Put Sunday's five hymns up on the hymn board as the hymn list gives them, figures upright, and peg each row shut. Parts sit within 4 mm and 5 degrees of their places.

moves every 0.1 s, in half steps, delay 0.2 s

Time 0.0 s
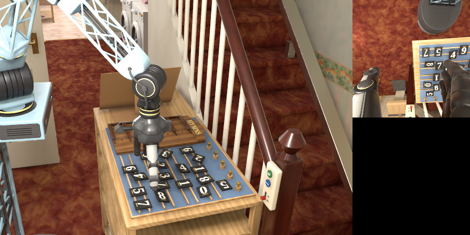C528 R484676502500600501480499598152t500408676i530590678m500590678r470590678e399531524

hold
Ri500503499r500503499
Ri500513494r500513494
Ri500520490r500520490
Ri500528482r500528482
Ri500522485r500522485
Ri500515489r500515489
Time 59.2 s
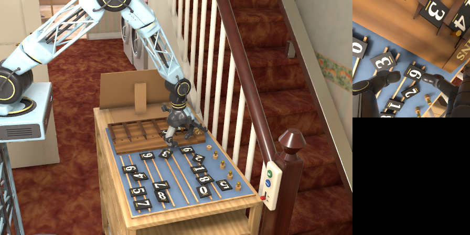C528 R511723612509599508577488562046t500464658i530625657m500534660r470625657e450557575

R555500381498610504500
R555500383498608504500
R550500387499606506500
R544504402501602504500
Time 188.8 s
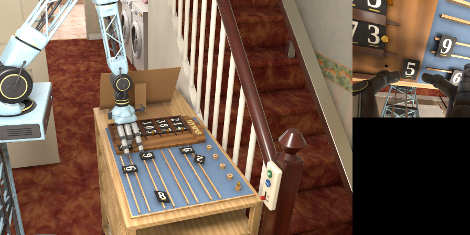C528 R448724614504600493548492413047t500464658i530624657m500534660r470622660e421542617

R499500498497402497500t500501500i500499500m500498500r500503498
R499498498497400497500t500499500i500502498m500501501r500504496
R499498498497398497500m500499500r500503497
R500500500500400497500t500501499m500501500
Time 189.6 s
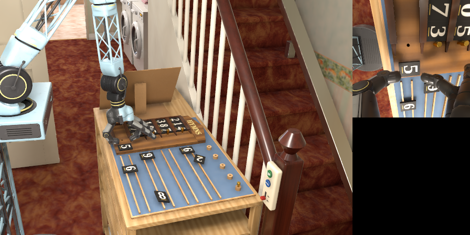C528 R449724614512599504594488531044t500465658i530625657m500532660r470624657e421540612

R503500497502402499500
R503498495502418499500e521500450
R502500499502434499500
R500500500503444500500
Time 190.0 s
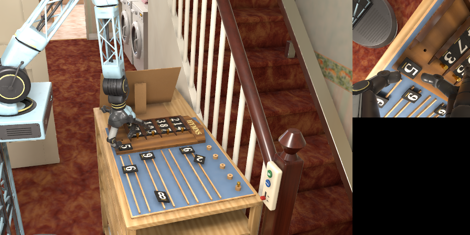C528 R449723614507599513545486588044t500465658i530625657m500532660r470624657e426540603

R502500499503450500500
R503500495503456500500e514502470
R500500500501462502500
R500500503500464500500
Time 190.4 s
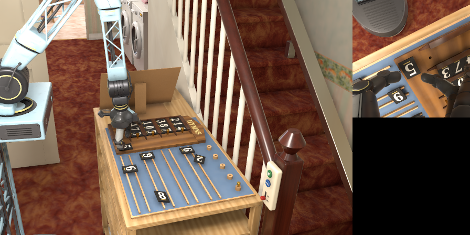C528 R449723614502599516510484598044t500465658i530625657m500532660r470624657e430540594

R500502500500464500500
R502508496501460502500
R501516502501456502500
R501522502500468500500
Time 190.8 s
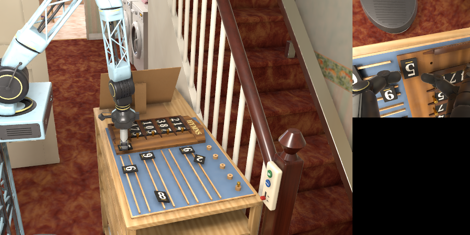C528 R449724614497598517483483597044t500465658i530625657m500532660r470624657e430541598

R499524498
R499518498
R498512504
R497506513
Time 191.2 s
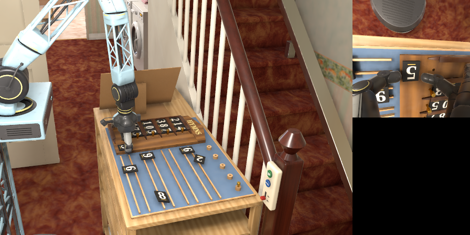C528 R449728614495598517470483594044t500465658i530625657m500532660r470624657e435545598

R494502521
R491500533
R485500545e492500522
R483500555e490500529
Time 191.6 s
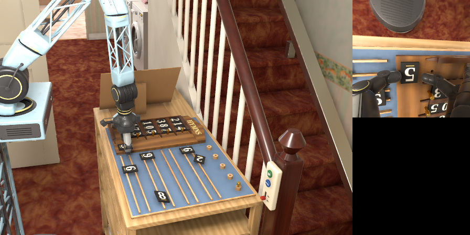C528 R447729618495598517470483594044t500465658i530625657m500532660r470624657e435546599

R481498559e487500534
R483498558
R485500548
R489500534
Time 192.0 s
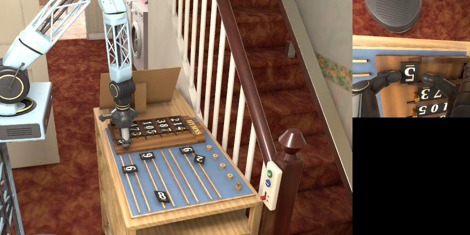C528 R444729629495599516470483594044t500465658i530625657m500532660r470624657e432546606

R492500522
R496498511
hold
hold
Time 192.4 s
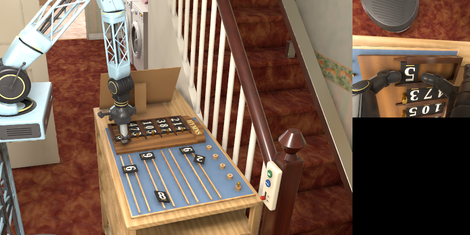C528 R442729635495599516470483594044t500465658i530625657m500532660r470624657e431546610

R500500500
hold
R503492500t500499500m500502500
R504480499
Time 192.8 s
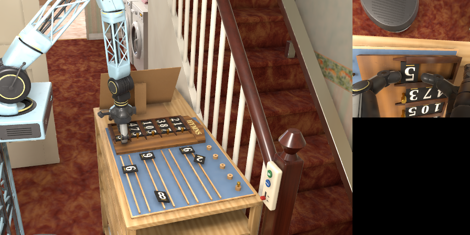C528 R442729635495598516470483594044t500465658i530625657m500532660r470624657e430546610

R522472492500494500500
R546472481500486500500t500499500
R579480467500476503500
R601490459498470504500
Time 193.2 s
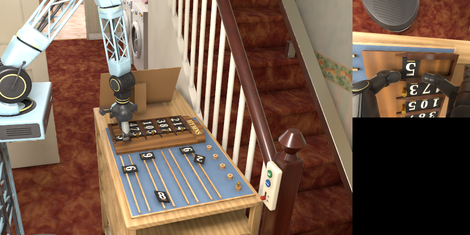C528 R445725634494598517467483593046t500465658i530625657m500534660r470624657e426544614

R614496453497466503500e533532512
R616500452497462503500e544536500
R619500450497460503500
R617500451497460503500
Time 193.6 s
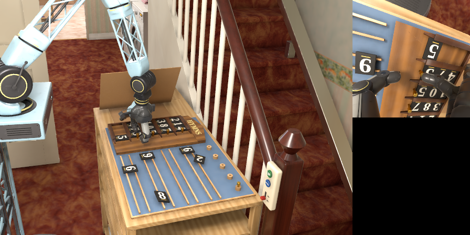C528 R465723625489598514448482584047t500464658i530625657m500534660r470624657e427547618

R617500454497462503500
R616500452498462501500e549554506
R616500452498462501500e547560516
R615500455496460501500e543568527
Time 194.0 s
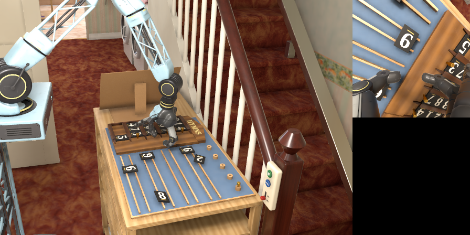C528 R492723614482598509425481563047t500464658i530625657m500534660r470624657e440559617

R617500457496460501500e542576533
R614500456496460501500e543580527
R602502461497462500500e540576521
R586504466497466500500e534568516
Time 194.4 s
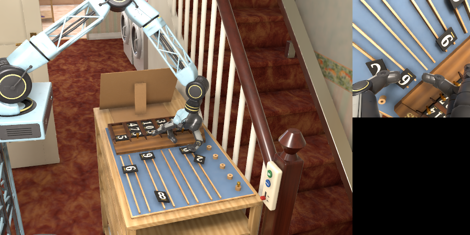C528 R513723606479598503412480543047t500464658i530625657m500534660r470624657e447570621

R561508476497472500500e522556518
R540512486497478500500e514542514
R519510492499486498500
hold
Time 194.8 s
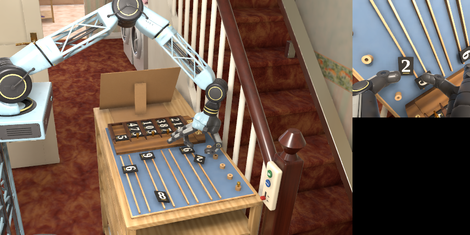C528 R529725599478597496404479520047t500464658i530625657m500534660r470624657e455586625

hold
hold
R496520498499502498500
R492536494
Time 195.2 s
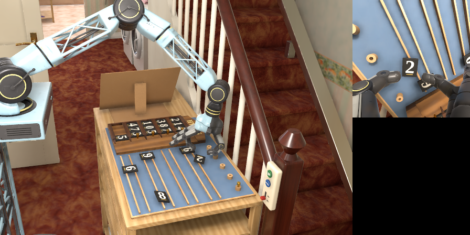C528 R530725599479598495404480518047t500464658i530625657m500534660r470624657e455587625

R492542494
R497530497
R500518500
R498510501
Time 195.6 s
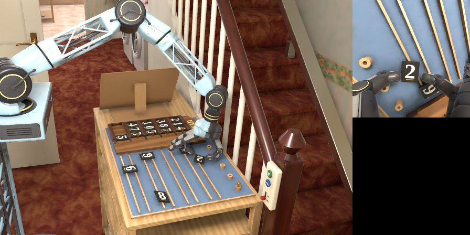C528 R529731598479598495404480519047t500464658i530625657m500534660r470624657e457590626

R498504501
hold
R500500500
Rt500502500m500497500
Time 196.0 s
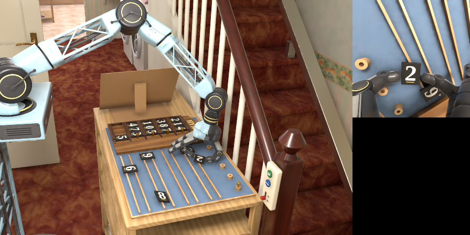C528 R529733598479598495404480519047t500464658i530625657m500534660r470624657e457592626

Rt500504500m500495500
hold
Rm500495500
Rt500505500m500495500
Rt500505500m500495500
Rt500500499m500499500
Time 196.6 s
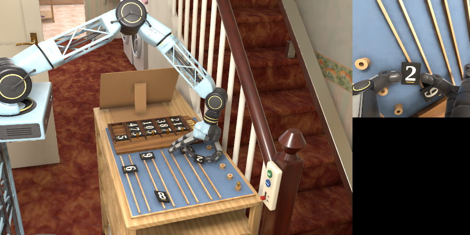C528 R529733598479598495404480519039t500467658i530625657m500530660r470624657e457592626

Rt500501498i500498501m500497498r500499501
Rt500503498i500493506m500493497r500493506
Rt500505498i500493506m500492497
Ri500492506r500492506
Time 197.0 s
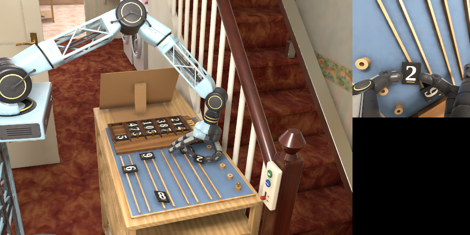C528 R529733598479598495404480519037t500468658i530624657m500528660r470624657e457592626

Rt500506498i500492506m500492497r500492506
Ri500492506r500492506
Ri500492505r500492505
Ri500492505r500492505
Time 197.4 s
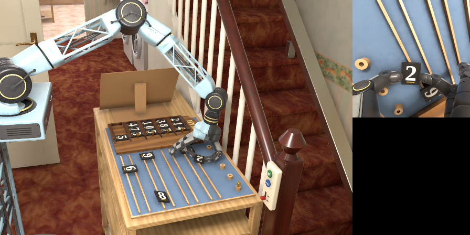C528 R529733598479598495404480519037t500468658i530614665m500528660r470614665e457592626

R500498500t500505498i500492505r500492505
R500494500i500492505m500493497r500492505
R497482500500512500500i500492505m500493498r500492505
R490464500502532499500t500504498i500493504m500494498r500494503
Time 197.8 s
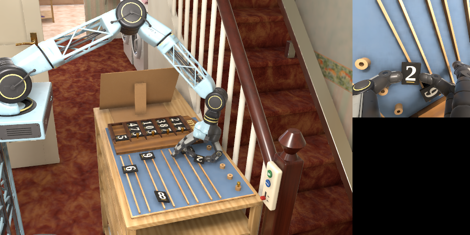C528 R529733598479598495404480519037t500468658i530605671m500528660r470605671e457591626

R473456501502556499500i500496502r500497501
R453460505502576496500
R435474509502594496500r500499500
R426484511502604496500t500504499e459446516
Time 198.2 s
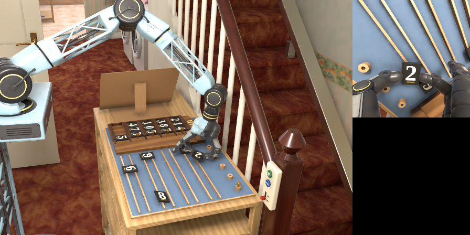C528 R527727598479598500410481538037t500468658i530598675m500528660r470598675e455587626

R424494511500610497500i500501499r500501500e457452520
R424498511500610497500
R422500515499610498500i500502499r500502499
R422498515499610498500
